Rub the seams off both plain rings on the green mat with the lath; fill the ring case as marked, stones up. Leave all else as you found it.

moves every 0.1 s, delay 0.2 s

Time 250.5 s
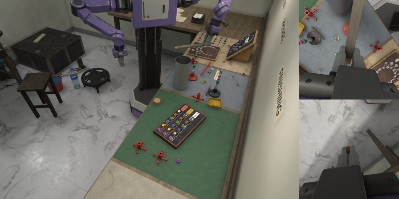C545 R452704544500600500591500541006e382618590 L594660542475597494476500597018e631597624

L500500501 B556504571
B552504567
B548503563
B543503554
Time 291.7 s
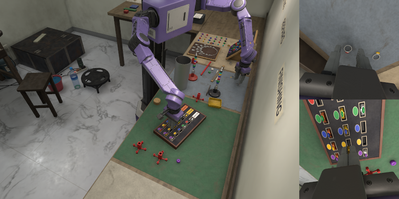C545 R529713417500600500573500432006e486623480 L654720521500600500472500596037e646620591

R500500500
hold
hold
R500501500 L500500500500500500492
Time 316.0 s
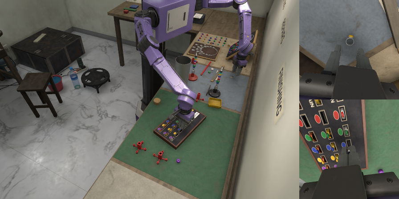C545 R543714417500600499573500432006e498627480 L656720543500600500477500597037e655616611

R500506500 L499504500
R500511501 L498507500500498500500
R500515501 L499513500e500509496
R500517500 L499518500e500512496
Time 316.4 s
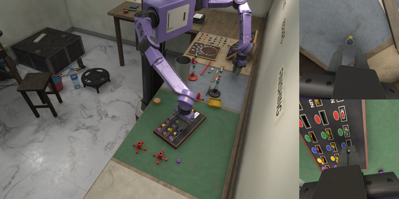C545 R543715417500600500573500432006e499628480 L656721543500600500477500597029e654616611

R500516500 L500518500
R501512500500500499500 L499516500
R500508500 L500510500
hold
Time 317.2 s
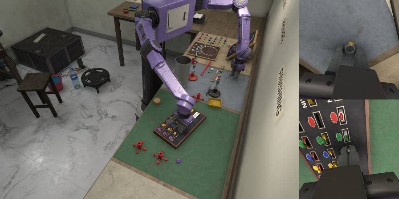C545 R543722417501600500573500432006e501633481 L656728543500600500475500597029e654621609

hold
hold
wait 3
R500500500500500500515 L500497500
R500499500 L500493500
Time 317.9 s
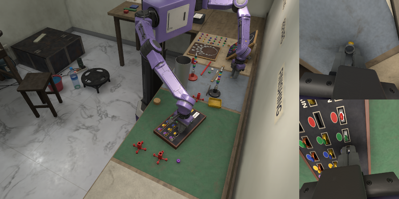C545 R543722417501600500573500432006e501633481 L656728543500600500475500597019e654621608

R500494500 L500482500
R500488501 L499472500
R501478502500501500500 L497464499499499501500
R502470505501503500500 L492461498499499502500e501481514
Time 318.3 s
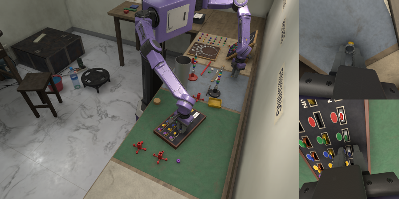C545 R543721417501600500573500432021e501633481 L656725543500600500475500597019e654620609

R506467516502508498500 L484465495497497505500e501485514
R513469529505514495500 L475471492495495508500e502491515
R521471548508522493500e468469499 L467475489493493510500
R528472563511530491500 L461477487492492512500
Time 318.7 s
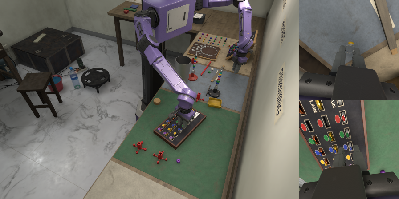C545 R544712420502600501570500428021e497626480 L652713542497600498473502596019e655613613

R533471575515535491500 L458477485491492513500
R536470580517538491500 L456478485491491514500
R537469583520539492500 L457478485491492514500
R537469584521539493500e480477507 L457478485492492514500
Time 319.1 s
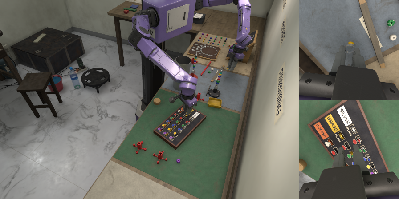C545 R554703439514598511542504409021e487615480 L640705537485598488464506593019e655611617

R537469584523538494500e484480507 L457477485492492514500
R536469583525537495500e488484506 L457477485492492515500
R536468583526536496500e494483506 L457476486492492515500
R536468583527535498500e499482506 L457476486493492516500
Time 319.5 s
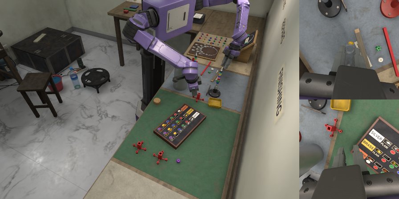C545 R566693467529593523501524403021e480606483 L625698533471593477454508589019e655610619

R536468583529534499500 L458477486493492516500
R536468582530533500500 L458477486494493516500
R534470576529530501500 L459477486494493515500
R530474568527526501500 L460477486494494515500
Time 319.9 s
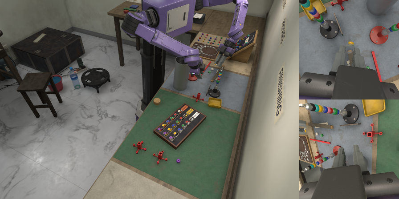C545 R578682494544583535466551421021e479600485 L611690528458584466445506583019e656611621

R524483553521519501500 L465480488495494513500
R519493538514512501500 L472484491496496511500e501507498
R516503524508506501500 L482490494
R514510516 L491494496498499504500
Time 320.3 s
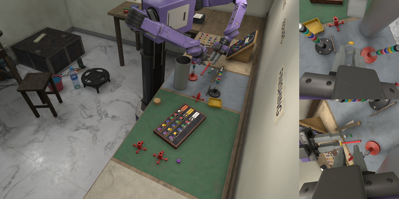C545 R588674515554573543447569450021e484595486 L598683524448574458439502579019e656611619

R511511510 L497498498499499502500
R508509507
hold
R502502502
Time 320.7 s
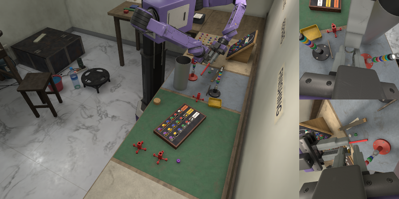C545 R592677520555571545445570455021e490595486 L595681522445571456437500578019e656613619

hold
R500501500500500499480
hold
R500500500
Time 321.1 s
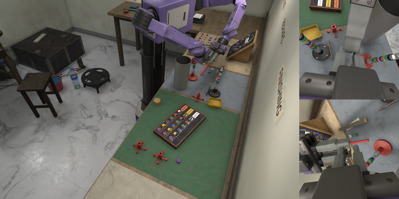C545 R593678521555571545445571456021e492595486 L595681522445571455437500578019e656613619

hold
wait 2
B500500502
B500500508
B500500517
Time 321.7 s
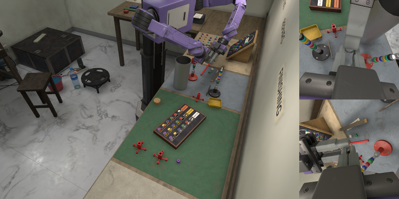C545 R593678521555570545445571456006e492596486 L595681522445571456437500578019e656613619

B500500527
R501500501 B500500535
L501499502 B500500543
B500500551
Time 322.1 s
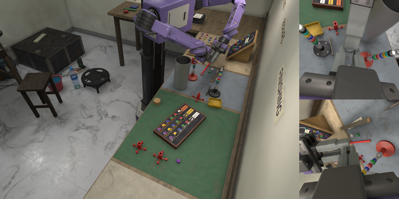C545 R597678524553570547447571453006e497596484 L598681525447571453434500575019e655613625

B500500558
B500500564
R501500501 B500500569
B500500573
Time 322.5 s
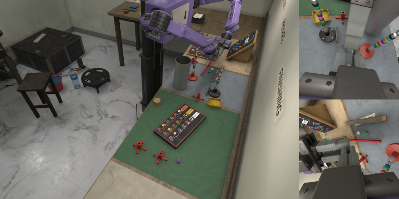C545 R608678536546570555455571446006e515596481 L610681537455571446423500564019e651613644

L500500501 B500500577
B500500580
B500500582
B500500582
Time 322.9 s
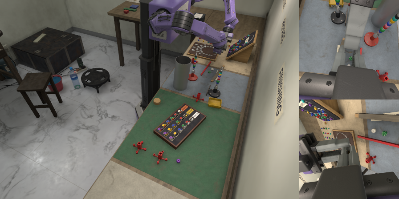C545 R621678555533570563468571437006e543596482 L623681557468571437411500546019e639613670

B500500582
B500500581
B500500579
B500500575
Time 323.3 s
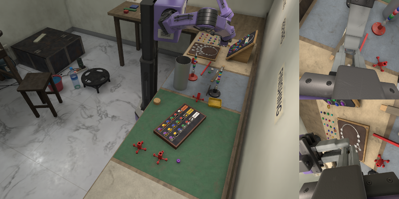C545 R631678580516570569484571431006e572596490 L631681583484571431403500522019e619613696

B500500571
B500500566
B500500560
R500500499 B500500553
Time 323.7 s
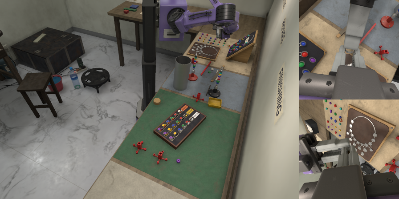C545 R634678605500571571500571429006e597596504 L634681607500571429400500500019e596613715

B500500545
B500500538
B500500530
L500499499 B500500521
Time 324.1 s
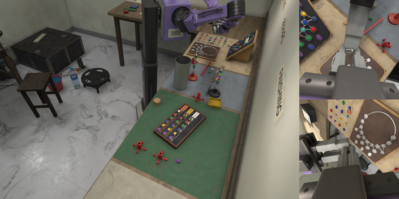C545 R632678623488571570512571431006e613596517 L632681625512571430401500483019e577613725

R500500499 B500500511
R500500498 L500499498 B500500502
B499500491
B498500478
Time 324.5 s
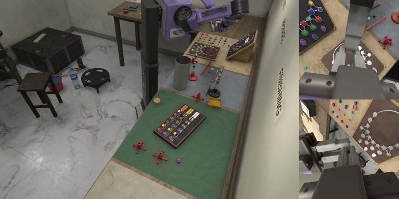C545 R631678630483570569517571432006e619596523 L630681632517571431403500477019e569613728

R500500499 B498500465
R500500498 B497500453
L500500498 B496500444
R500500498500501500500 B495500436
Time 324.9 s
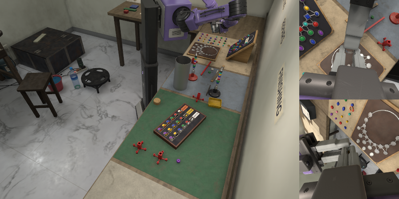C545 R631678623487570570513571431006e613596517 L631681626513571430402500482019e575613725

B495500430
R500500499 B494500425
L500499500500500500500 B494500423
B494500424
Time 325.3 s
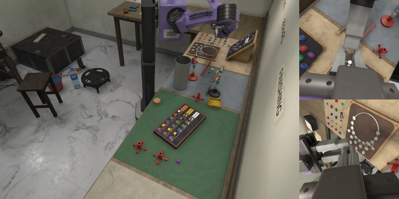C545 R631678603501570571499571430006e593596502 L631681605499571429400500501019e595613714

B495500426
R500500500 B495500430
B495500437
B496500446
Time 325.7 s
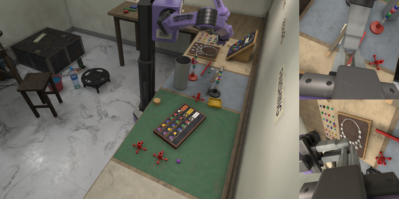C545 R625678578517570569483571432006e566596489 L626681581483571432403500524019e616613695

R500500501 B497500456
B497500467
L501500502 B498500479
R501500502
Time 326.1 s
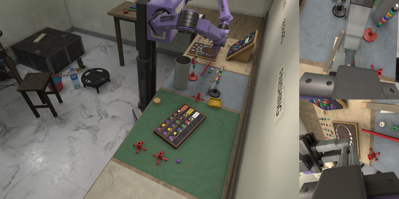C545 R617678562529570565472571436006e544596484 L618681564472571435408500540019e628613678

hold
hold
hold
hold
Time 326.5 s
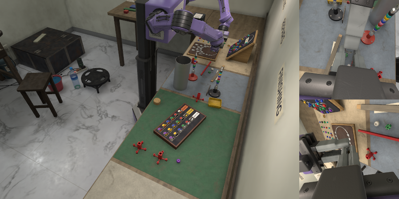C545 R615678558531570564469571437006e539596483 L616681560469571436410500543019e630613674

R500500499500500500500
R500500500
hold
hold
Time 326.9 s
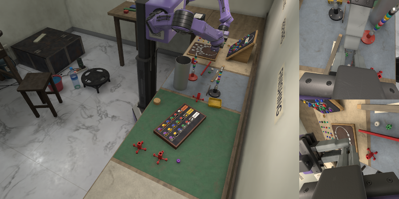C545 R616678559531570564470571437006e539596483 L617681561469571436410500543019e630613674

R500500500 L500500500500500500518
hold
hold
hold
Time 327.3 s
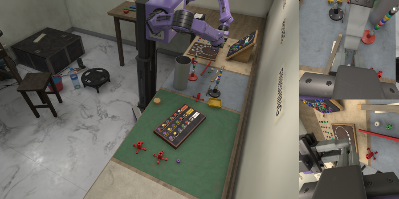C545 R616678559531570564470571437006e539596483 L617681561469571436410500543025e630613674

R499497498 L502500503
R497493495 L504500508
R495491488499499500500 L505500514501499500500
R494493481498498499500 L506502519502498501500
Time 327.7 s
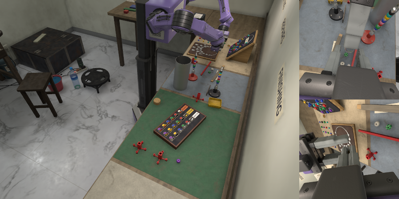C545 R616678558531570564469571437006e539596483 L617681561469571436410500543037e630613674

R494498469496496498500 L507505525505496502500
R494505453493493497500 L508509533508493504500
R492511436489490496500 L509512540512489506500
R489516423486488495500 L509515548515486507500
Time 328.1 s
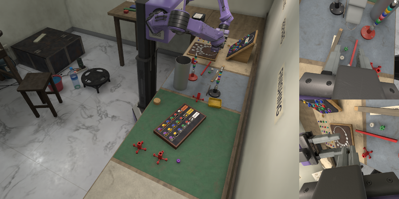C545 R614676551530572563472570434006e534595481 L619682568470572438409497540037e628613679

R484517416484486495500e467514485 L510517553516484507500e482496531
R481519413484485495500 L510518556517483506500e481499531
R477519413484484495500 L511518557517482506500
R475520414484484496500 L511518557517482506500
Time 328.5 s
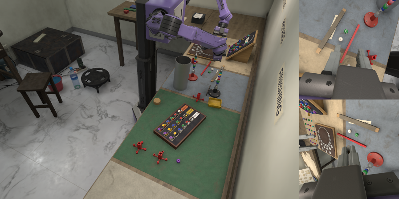C545 R610680526526579555486560421006e524599476 L623687584474580445404485524037e623611688

R472520415483483496500 L511518557517481505500
R469520416484483497500 L511518557516481504500
R466519418484483497500 L511518557516480504500
R462519419484482498500e475517496 L511518557516480503500e473520531
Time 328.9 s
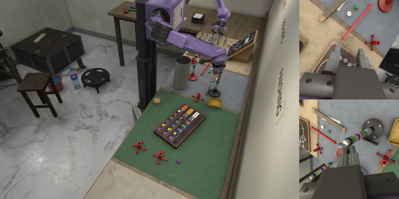C545 R601687498522587545505545411006e514604473 L626693602479587456403477500037e616612699

R459519421485482499500e476519496 L511518557516480503500
R457519422485482500500 L511518558516479502500
R454519423485482500500 L512518558515479501500
R451518424485481500500 L512518558515479500500
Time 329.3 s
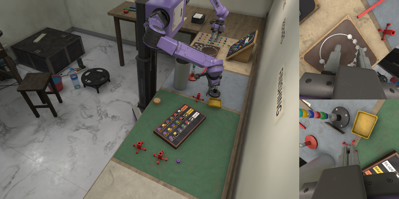C545 R589693472516593534525529408006e505610471 L630699621485593467407476474037e607618710

R447518426486481501500 L511518558515479500500
R444518427486481502500 L511518558514478499500
R441518428487481502500 L511518558514478498500
R439518429487481503500 L512517559514478498500
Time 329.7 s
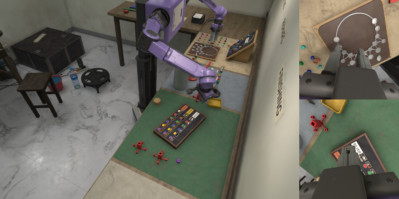C545 R573699447510597522544515411006e498615471 L634704640490597479416481449037e594632718

R437517433487481503500 L511516557513478497500
R436517437488481504500 L511515554512480497500
R443515446489484504500 L508514544510483497500
R454513457491487503500 L506514533508488498500e488507501
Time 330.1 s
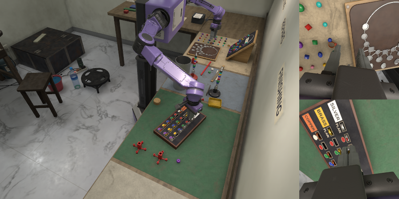C545 R552705424505599509562505422006e492620472 L638710658497600492431492428037e582641721

R469513471494492502500 L504517520505492498500
R483515484496495502500 L503520510
R493516493498498501500 L502521505
R498514497 L501516502
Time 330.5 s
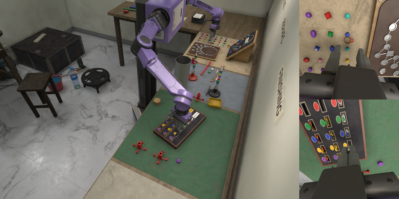C545 R538710411501600501572500431006e490622472 L640715669500600499442499419037e577644722

R500510499 L500510501
L500505500
hold
hold
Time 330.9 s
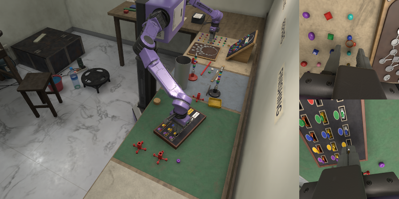C545 R537714410500600500573500432006e493622471 L640720669500600500443500418037e578644722

L500500500
hold
L500500500500500500503
hold
R499502500
R500506500 L500503499
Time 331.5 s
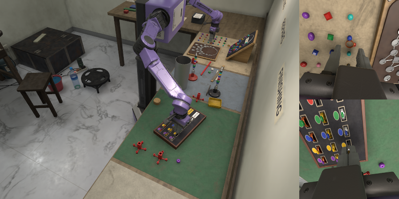C545 R537714410500600500573500432006e493622471 L640721669500600500442500418039e578644722

R500510499 L500507499
R500514499 L500512499
R500516500 L500517500
R500515500 L500518500e507500498
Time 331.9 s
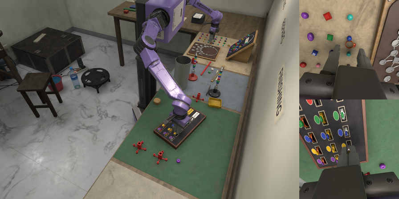C545 R537716410500600500573500431006e494622471 L640721669500600500442500418040e579644722

R500512500 L500516501e506501498
R500508500 L500510501e503501499
R500505500 L500505500e502501499
hold
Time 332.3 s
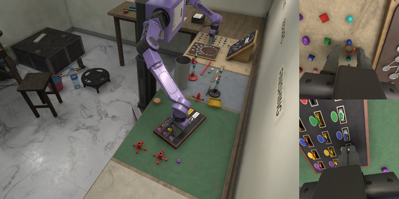C545 R537721410500600500573500432006e497623470 L640727669500600500442500418040e581643721

hold
hold
L500500500500500501460
hold
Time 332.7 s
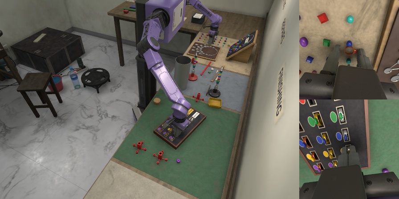C545 R537722410500600500573500432006e498623470 L640728669500600500442500418040e581644721

hold
hold
L500500499
hold
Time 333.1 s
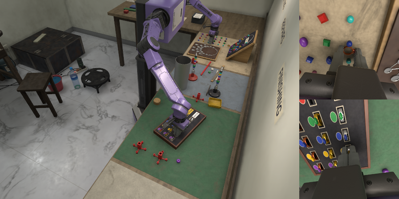C545 R537722410500600500573500432006e498623470 L640728669499600500442500418026e582643721

hold
hold
hold
R500500500
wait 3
R500501500500500500515 L500497500
R500500500 L500493500
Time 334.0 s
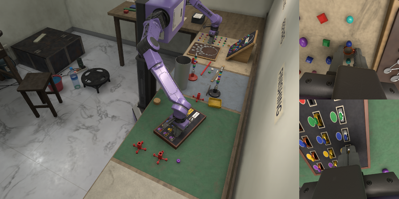C545 R537722410500600500573500432006e498623470 L640728669499600500442500418026e582643721

R500496500 L500482500
R500489500 L501472500
R500479500 L505466500
R499472500 L512467500
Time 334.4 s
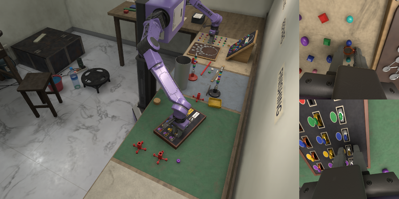C545 R537721410500600500573500432021e498623470 L640726669499600500442500418026e581643721

R500473500 L526476500
R500480501 L541486499
R500488500 L555495499
R501495500 L564500500
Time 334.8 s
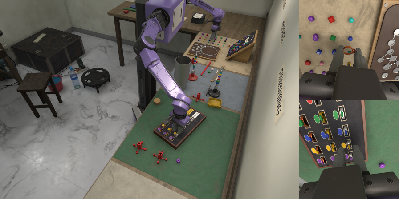C545 R537714410500600500573500432021e493622471 L644716669499600500442500418026e582641721

L569501501
R500500500 L571502501500500498500
L566504499
L557507498
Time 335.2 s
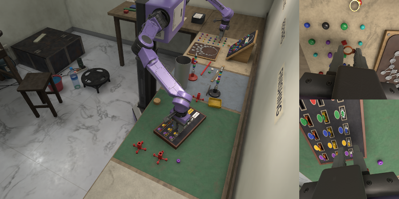C545 R537711410500600500573500432021e491622472 L663715669498600500442499418026e603623713

L541513497
L526518498
L513523499
L505524500
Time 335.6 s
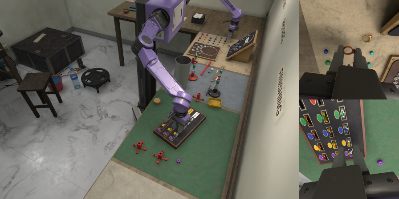C545 R537711410500600500573500432021e491622472 L682717668499600500442500418026e619616697

L501523501
L500520501
L500515501
L499509500
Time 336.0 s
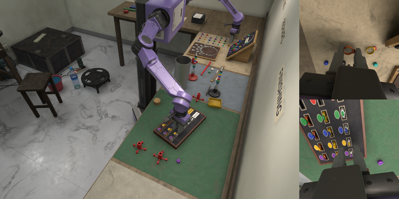C545 R537711410500600500573500432021e491622472 L685724668500600500442500418026e623619692

hold
hold
hold
hold
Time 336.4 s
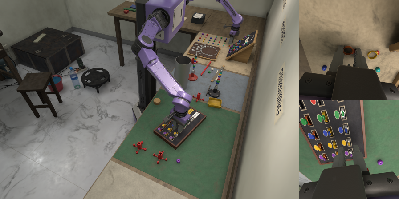C545 R537711410500600500573500432021e491622472 L685728668500600500442500418026e624621690

hold
L500500500500500500512
hold
hold
hold
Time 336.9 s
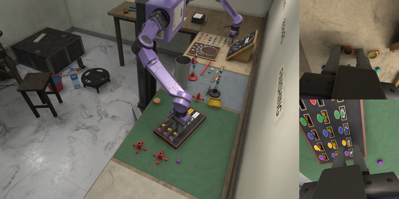C545 R537711410500600500573500432021e491622472 L685728668500600500442500418038e624621690

L500497500
L500492500
L500483501
L500474500500501500500e491490512
L500471500500506500500
L501474500500513500500
